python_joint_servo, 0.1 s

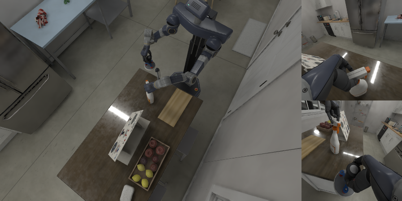R joints 58 51 -43 123 62 -102 37, 426 -199 190, -1 38 -93, 100 5 1, 28, tips 15 25 124, 24 67 125, 7 68 125, -10 43 56, -22 42 50. L joints 2 82 -19 44 51 -89 2, 663 19 260, -20 -37 -91, -88 48 0, 11, tips 16 -26 124, 16 -58 125, 7 -45 63, -10 -43 56, -22 -42 51. Torso joints 621. Base. Camera 1056 512 1425, -25 -31 -92, -68 73 -6
right.servo_j([1.014, 0.884, -0.754, 2.151, 1.089, -1.783, 0.654])
right.gripper.move(0.028)
right.move_thumb(0.015, 0.025, 0.124)
right.move_index(0.024, 0.067, 0.125)
right.move_middle(0.007, 0.068, 0.125)
right.move_ring(-0.010, 0.043, 0.056)
right.move_little(-0.022, 0.042, 0.050)
left.servo_j([0.036, 1.423, -0.330, 0.769, 0.895, -1.550, 0.029])
left.gripper.move(0.011)
left.move_thumb(0.016, -0.026, 0.124)
left.move_index(0.016, -0.058, 0.125)
left.move_middle(0.007, -0.045, 0.063)
left.move_ring(-0.010, -0.043, 0.056)
left.move_little(-0.022, -0.042, 0.051)
torso.move(0.621)
base.move(0.000, 0.000, 0.000)

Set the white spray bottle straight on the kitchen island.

right.servo_j([1.014, 0.885, -0.753, 2.152, 1.092, -1.785, 0.655])
right.gripper.move(0.013)
right.move_thumb(0.022, 0.066, 0.106)
right.move_index(0.021, 0.046, 0.117)
right.move_middle(0.006, 0.047, 0.116)
left.servo_j([0.036, 1.424, -0.331, 0.771, 0.895, -1.552, 0.031])
left.gripper.move(0.000)
left.move_thumb(0.021, -0.055, 0.113)
left.move_index(0.021, -0.031, 0.112)
